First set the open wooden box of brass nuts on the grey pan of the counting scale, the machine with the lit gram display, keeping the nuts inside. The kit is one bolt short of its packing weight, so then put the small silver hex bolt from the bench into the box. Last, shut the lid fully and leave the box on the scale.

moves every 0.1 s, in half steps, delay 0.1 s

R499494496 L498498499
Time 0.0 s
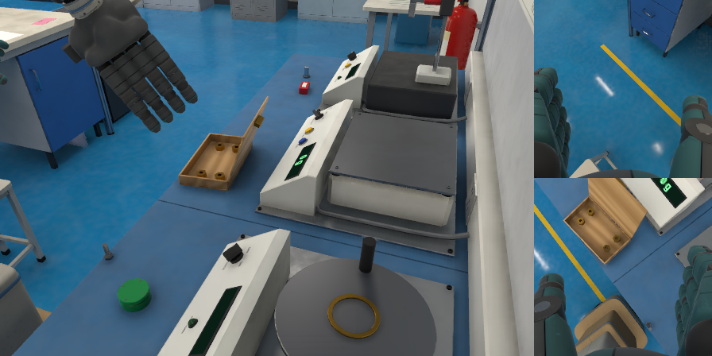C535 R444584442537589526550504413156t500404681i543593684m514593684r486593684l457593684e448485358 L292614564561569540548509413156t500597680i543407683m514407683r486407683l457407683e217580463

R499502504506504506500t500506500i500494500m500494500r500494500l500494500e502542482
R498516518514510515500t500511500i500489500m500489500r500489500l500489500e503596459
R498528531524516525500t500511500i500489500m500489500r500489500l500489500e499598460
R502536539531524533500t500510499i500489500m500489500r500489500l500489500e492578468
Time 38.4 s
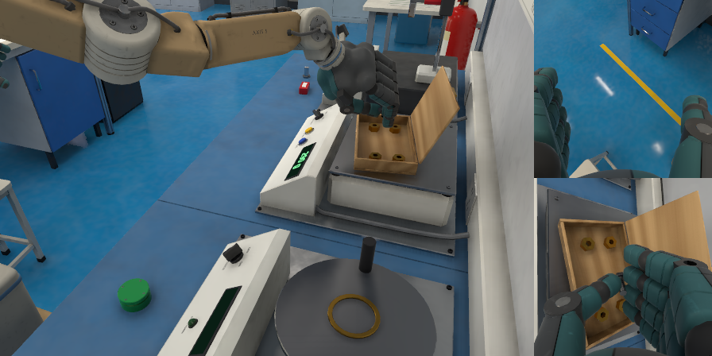C535 R561605458565571527575445464001t500484680i543511683m514511683r486511683l457511683e448546396 L292618564561569540548509413156t500597680i543407683m514407683r486407683l457407683e217583463

Re506522502 L496530499e508536507
Re506522502 L498532499e508538507
Re506524502 L498534499e508538507
Re508524502 L498536499e508540507
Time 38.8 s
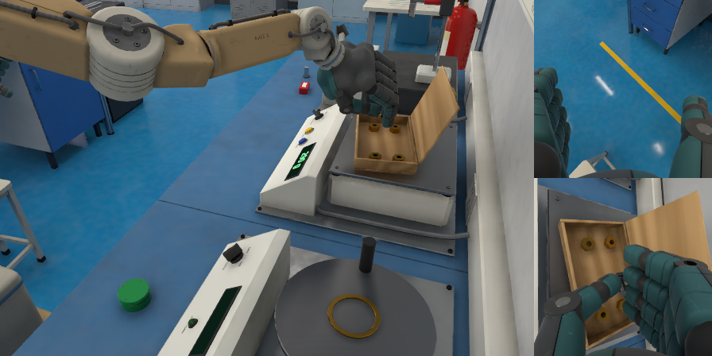C535 R561605458565571527575445463001t500484680i543511683m514511683r486511683l457511683e449551393 L292624564561569540548509413156t500597680i543407683m514407683r486407683l457407683e217590463

Re507524504 L496538499e507542504
Re507524504 L496538499e507542504
R496492499e507524504 L497540497e507542504
Re506524506 L497542497e509544505
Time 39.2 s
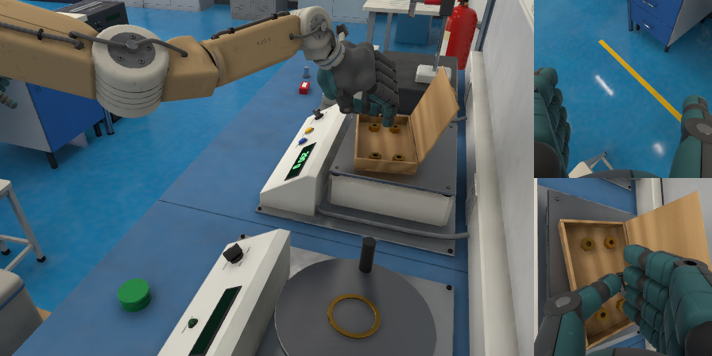C535 R561605458565571527575445463001t500484680i543511683m514511683r486511683l457511683e450556390 L292635564561569540548509413156t500597680i543407683m514407683r486407683l457407683e217599463

Re506524506 L498542499e509544505
Re506524508 L498542499e509544505
Re506524508 L498542499e509544505
Re506524508 L496542499e507542504
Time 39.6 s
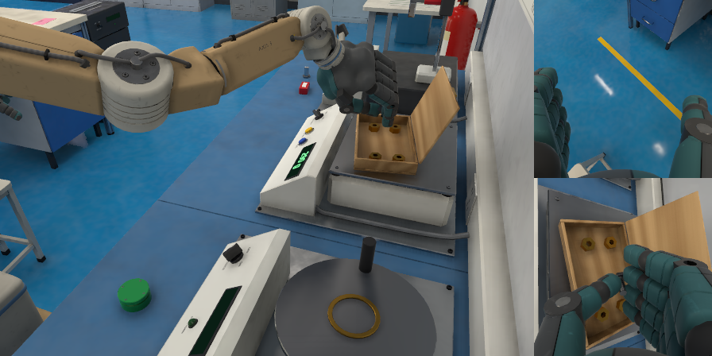C535 R561605458565571527575445463001t500484680i543511683m514511683r486511683l457511683e452561389 L292645564561569540548509413156t500597680i543407683m514407683r486407683l457407683e217608463

Re506524508 L496540499e507542504
Re505524510 L496538499e506542506
Re505524510 L498538499e506542506
Re505524510 L498538499e506542506
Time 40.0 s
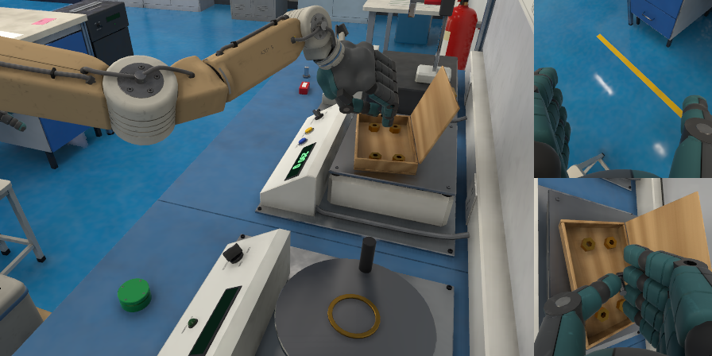C535 R561605458565571527575445463001t500484680i543511683m514511683r486511683l457511683e453566387 L292653564561569540548509413156t500597680i543407683m514407683r486407683l457407683e217617463

Re504524512 L499536497e504542506
Re504524512 L497538497e504542506
Re504524512 L496538499e504542506
Re504524512 L498538499e506542506
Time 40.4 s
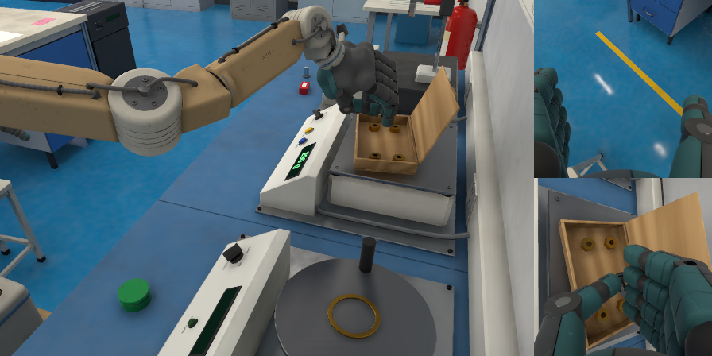C535 R561605458565571527575445463001t500484680i543511683m514511683r486511683l457511683e455570387 L292663564561569540548509413156t500597680i543407683m514407683r486407683l457407683e217626463

Re504524514 L498536499e506542506
Re504526514 L498534499e504540508
R497496497e504526514 L498532499e501540509
Re505526516 L498530499e501540509
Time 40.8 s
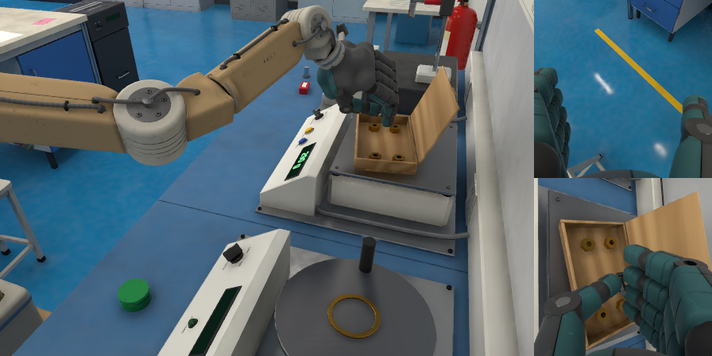C535 R561605458565571527575445463001t500484680i543511683m514511683r486511683l457511683e456575387 L292671564561569540548509413156t500597680i543407683m514407683r486407683l457407683e216635464

Re503524516 L498528499e501536509
Re503520516 L498524499e504530508
Re503518516 L496522499e504526506
Re501518515 L496520499e504524506
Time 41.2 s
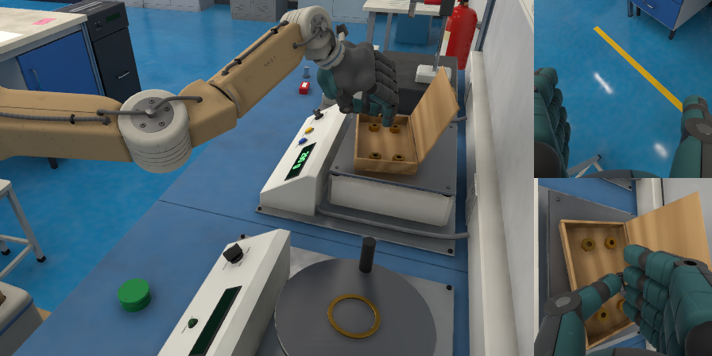C535 R561605458565571527575445463001t500484680i543511683m514511683r486511683l457511683e457579387 L292678564561569540548509413156t500597680i543407683m514407683r486407683l457407683e215643464

Re501518515 L499518497e507522504
Re501516515 L498516499e507520504
L498512499e507516504
R495498496 L498510499e507512504
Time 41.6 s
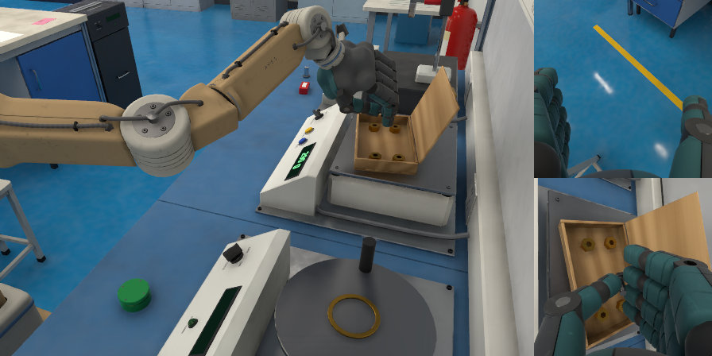C535 R561605458565571527575445463001t500484680i543511683m514511683r486511683l457511683e457581388 L292682564561569540548509413156t500597680i543407683m514407683r486407683l457407683e215647464

L498506499e507510504
R497498497t500504499r500497499 Le507508504
hold
hold
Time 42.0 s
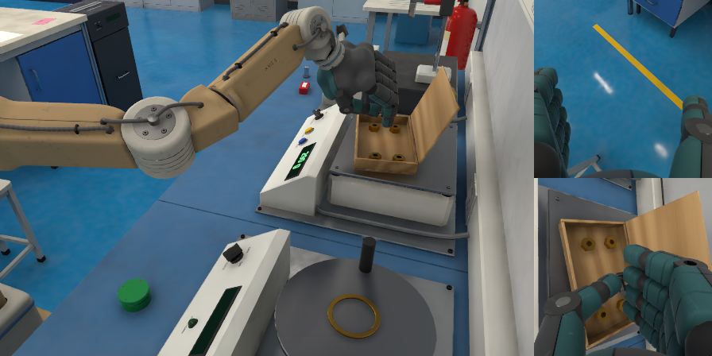C535 R561605458565571527575445463001t500484680i543511683m514511683r486511683l457511683e457582388 L292684564561569540548509413156t500597680i543407683m514407683r486407683l457407683e214649465

hold
R506504502
R519514506500502500500
R532528511499502502500
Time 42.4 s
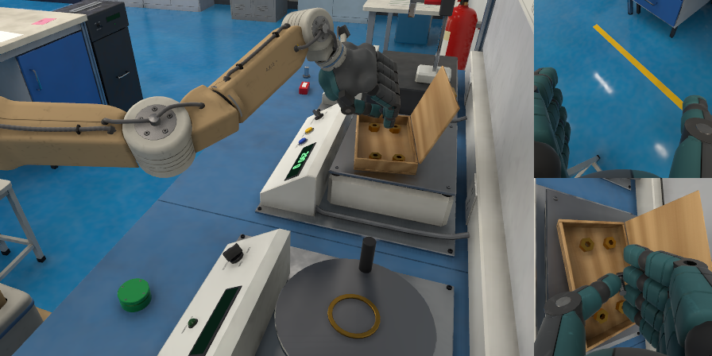C535 R563606458565571527575445463001t500484680i543511683m514511683r486511683l457511683e457582389 L292684564561569540548509413156t500597680i543407683m514407683r486407683l457407683e214649465

R540538513
R533544509501500503500
R519544500
R508534494500500500500
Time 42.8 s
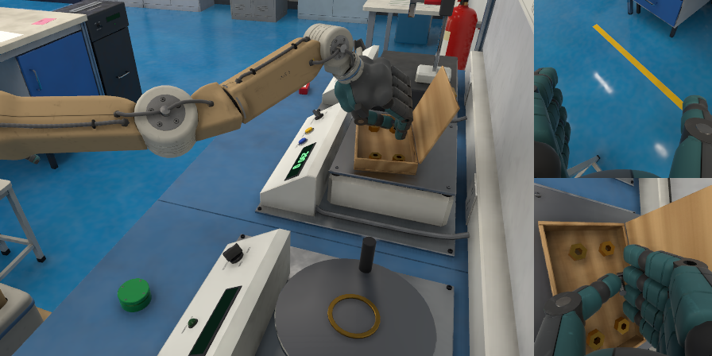C535 R571616461563573527577448463001t500484680i543511683m514511683r486511683l457511683e457584404 L292684564561569540548509413156t500597680i543407683m514407683r486407683l457407683e214649465

R500524494498500499500
R496514494492500499500
R492510491487500500500
R492504491485500501500
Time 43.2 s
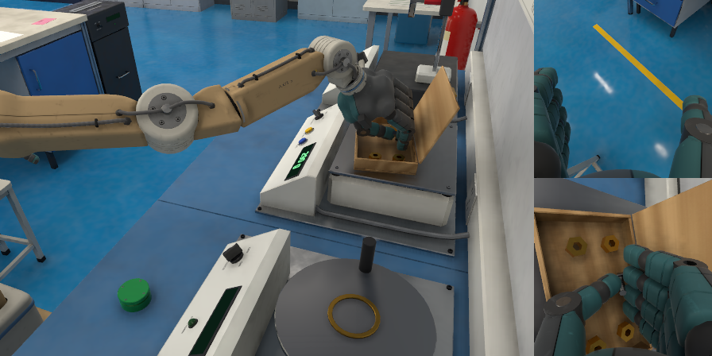C535 R572622460562574524577446466001t500484680i543511683m514511683r486511683l457511683e456584408 L292684564561569540548509413156t500597680i543407683m514407683r486407683l457407683e214649464

R493502489482502503500
R492500491485502501500
hold
R491498495496500501500
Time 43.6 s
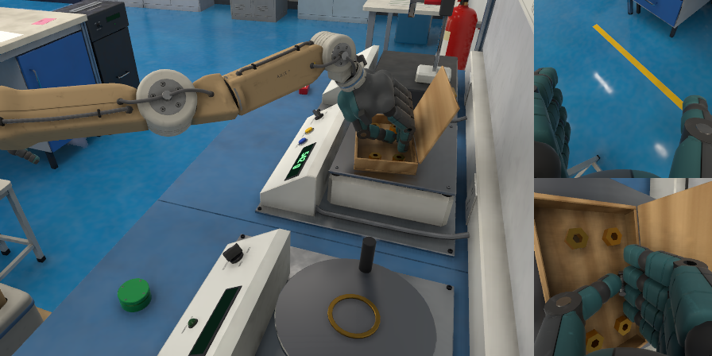C535 R572622459562577516578444471001t500484680i543511683m514511683r486511683l457511683e455580415 L292684564561569540548509413156t500597680i543407683m514407683r486407683l457407683e214649465

R491498495498500499500
hold
hold
R496500492 L498498499
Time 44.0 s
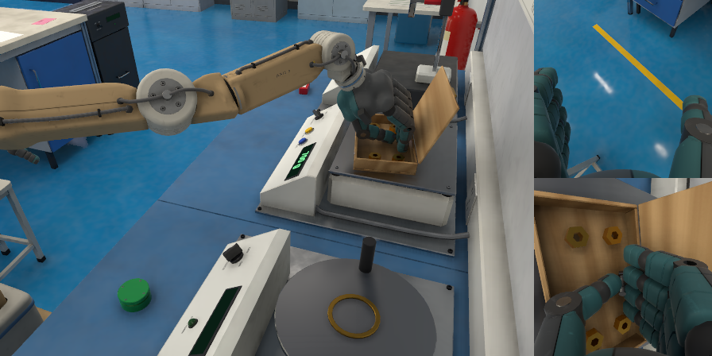C535 R572622459561577515578444472001t500484680i543511683m514511683r486511683l457511683e455580415 L292684564561569540548509413156t500597680i543407683m514407683r486407683l457407683e214649465

R497500491
R499500489
R499500489
hold
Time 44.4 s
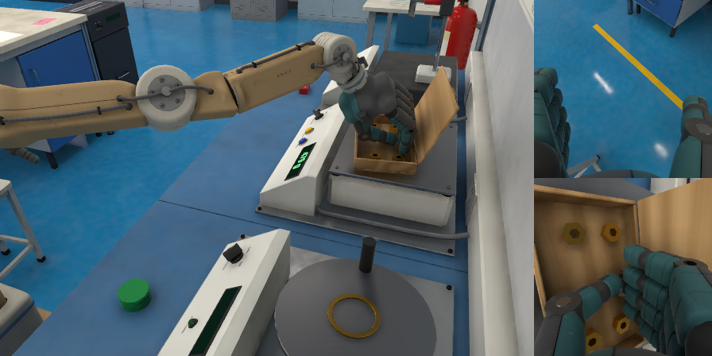C535 R573623457561577515578444472001t500485680i543511683m514511683r486511683l457511683e455579416 L292684564561569540548509413156t500597680i543407683m514407683r486407683l457407683e214649465

hold
hold
Rt500502500i500499500m500499500r500499500l500499500
Rt500499500i500499500m500499500r500499500l500499500
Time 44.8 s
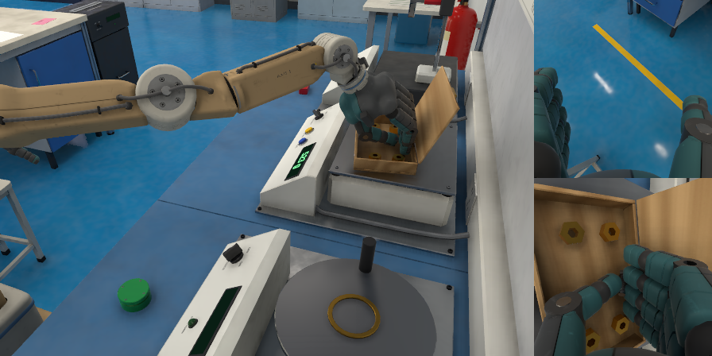C535 R573623457562577515578444472001t500485680i543511683m514511683r486511683l457511683e455579416 L292684564561569540548509413156t500597680i543407683m514407683r486407683l457407683e214649465

Ri500501500m500501500r500501500l500501500
Rt500498500i500502500m500502500r500502500l500502500
Rt500497500i500503500m500503500r500503500l500503500
R490498497t500496500i500503500m500503500r500503500l500503500
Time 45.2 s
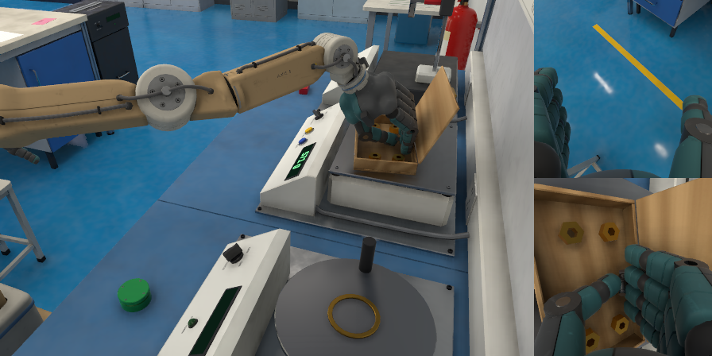C535 R573623457562577515578443472003t500484680i543513684m514513684r486513684l457513684e455579416 L292684564561569540548509413156t500597680i543407683m514407683r486407683l457407683e214649465

Rt500494500i500503499m500503499r500504499l500503499
Rt500493501
Rt500493501r500502500
Rt500493501i500501500m500501500l500501500
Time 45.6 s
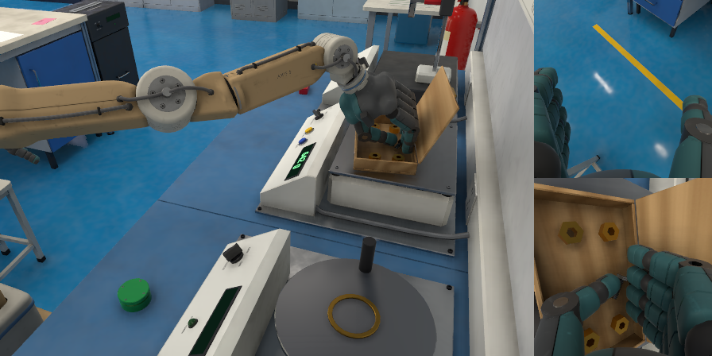C535 R573623457562577515577443472008t500482679i543516683m514516683r486516683l457516683e455579416 L292684564561569540548509413156t500597680i543407683m514407683r486407683l457407683e214649465

R490496497t500493502
R492494498t500493502l500501501
R490484499t500493502
R485472499t500493502
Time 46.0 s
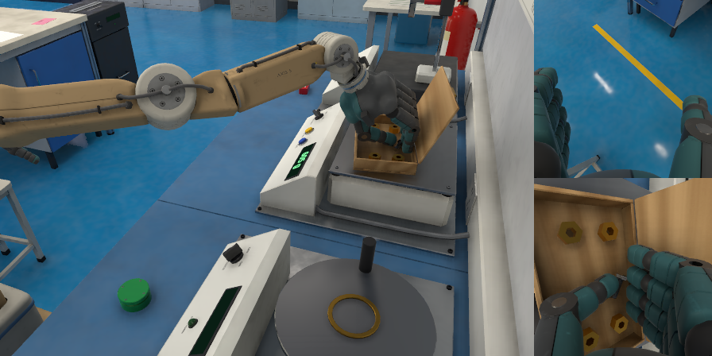C535 R573622457562577515578444472011t500479680i543516683m514516683r486516683l457516683e455578417 L292684564561569540548509413156t500597680i543407683m514407683r486407683l457407683e214649465

R480456498499500496500t500499500
R473436498498500493500t500502499i500501500m500501500l500501500
R483426482494504492500t500503499
R506426456486510491500
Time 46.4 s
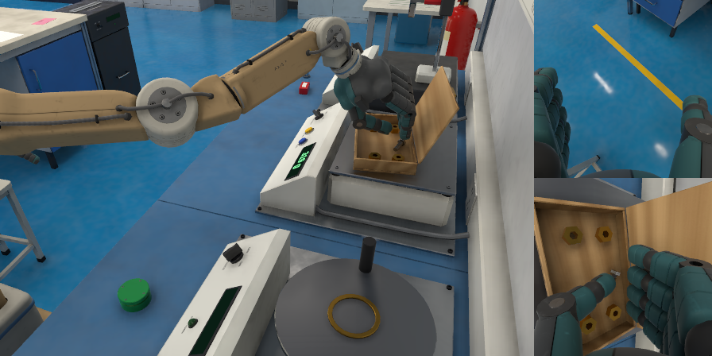C535 R570612457565575513575440472015t500476681i543517683m514517683r486517683l457517683e456582409 L292684564561569540548509413156t500597680i543407683m514407683r486407683l457407683e214649465

R523428442479516487500t500502500
R524426445475520481500
R522422446472520476500
R521424444473518474500t500501500
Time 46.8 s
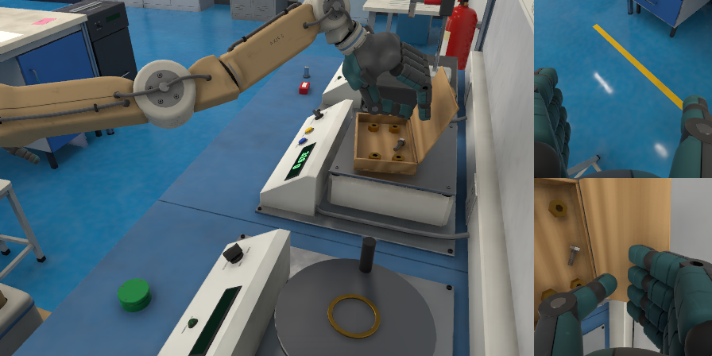C535 R576597446573568493565428474013t500478680i543517683m514517683r486517683l457517683e456575413 L292684564561569540548509413156t500597680i543407683m514407683r486407683l457407683e214649465

R522442432478508478500
R524474415485494489500
R520496412490482499500
R509504427494476504500 L499496497
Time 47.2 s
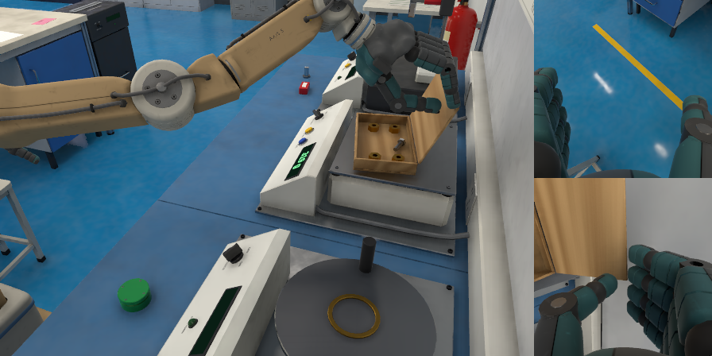C535 R582588430580558483556418485013t500479680i543517683m514517683r486517683l457517683e457574409 L292684564561569540548509413156t500597680i543407683m514407683r486407683l457407683e214649465

R498502453496476505500
R494496475499484504500
R493494489499492502500
R493496496 L498498499
